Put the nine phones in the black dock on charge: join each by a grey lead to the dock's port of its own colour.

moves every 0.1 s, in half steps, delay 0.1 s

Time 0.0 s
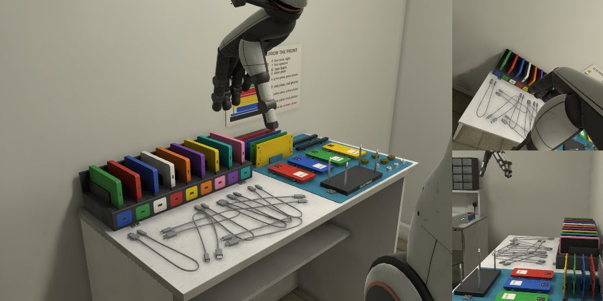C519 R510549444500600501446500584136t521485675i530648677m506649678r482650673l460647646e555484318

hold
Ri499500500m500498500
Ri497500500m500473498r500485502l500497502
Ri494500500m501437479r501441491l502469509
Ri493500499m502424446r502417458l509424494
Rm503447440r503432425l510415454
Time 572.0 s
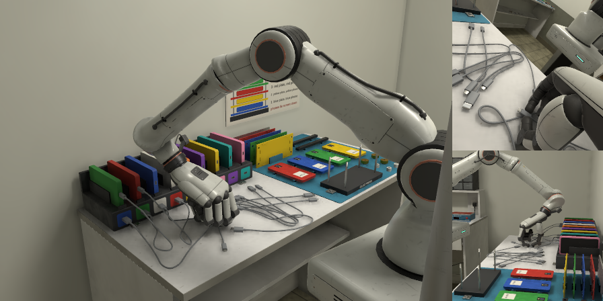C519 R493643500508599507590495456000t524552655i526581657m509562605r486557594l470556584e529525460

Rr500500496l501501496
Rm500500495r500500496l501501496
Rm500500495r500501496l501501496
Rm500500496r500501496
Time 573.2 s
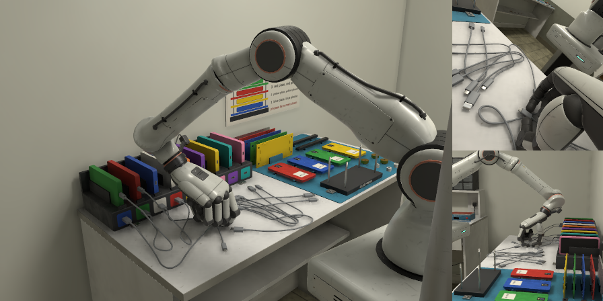C519 R493643501508599506590496456002t524550654i525585657m509561601r486557591l470556583e529526460

R500498496512502495500m500500503r500500503
R498498494519502491500i500499500m500501503
R498500494519502489500
R500500496515502491500
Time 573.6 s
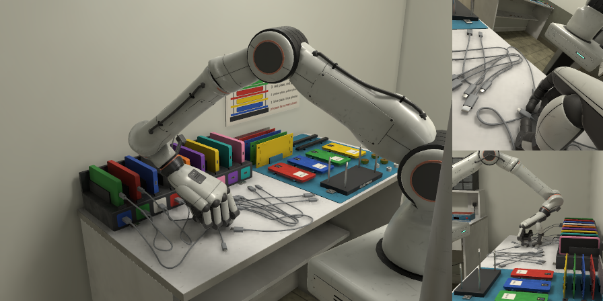C519 R493643500513598516589496454004t525548655i526585657m509561605r486557594l470556585e528526458

R502500498508502497500t499500501
hold
hold
Rt499500500
Rt499505500i500495500
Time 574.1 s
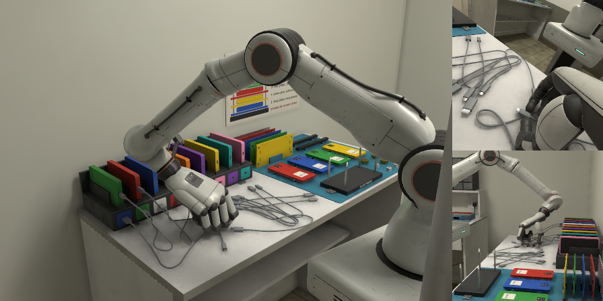C519 R492643500515597521588496453003t525549655i526585657m509562605r486557594l470556585e526526456

Rt500505500
Ri500495500
Rt500500499i500499499l500500499
R504502500t501502498i501497497m500500497r500500497l500500497
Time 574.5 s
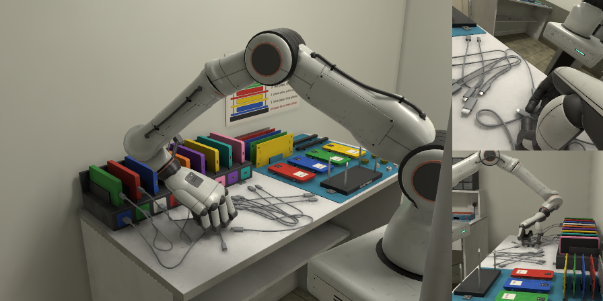C519 R492643500515597521588496453000t524552655i525582658m509562605r486557594l470556585e526526457

Rt501504497i501495496m500499495r500500496l501500496
Rr500500496l501501496
R502500498t501505498i501495498m500500495r500500496l501501496
R502500498m500500495r500500496l501501496
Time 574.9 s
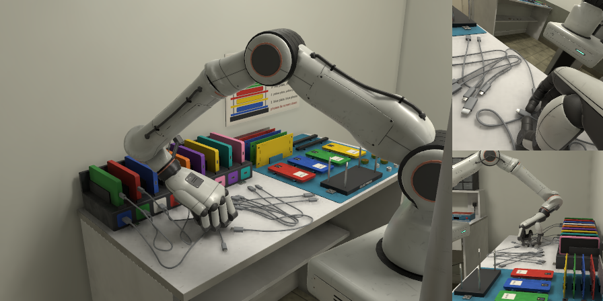C519 R493643500516597521588496453000t525552653i526581655m509561600r486557590l470556580e526527457

R502502498t500504499i500496499r500500496
Rt500503499i500497499m500500496r499501496l500501497
Ri501496499m500500496r499501496l500501497
Rt500504499i501495498m500500496r500501496l500501497
